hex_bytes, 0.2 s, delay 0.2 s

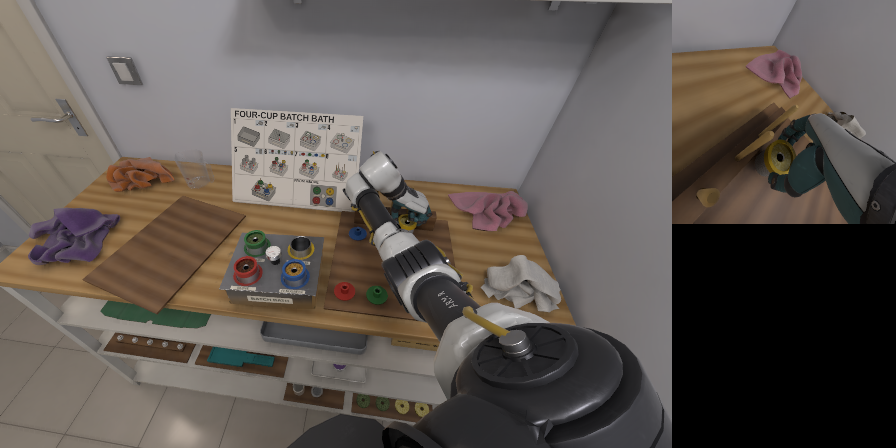R 204 623 638, 0 100 0, 99 0 13, 47, tips 15 16 124, 24 78 126, 6 78 125, -10 40 63, -21 39 57. Base. Head -37 45. Camera 695, 0 71 71, 100 0 0

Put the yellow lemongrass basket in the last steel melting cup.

7A665F707803800693AC18008008008008008008008008008018007EA7FD8027F0800800800800800
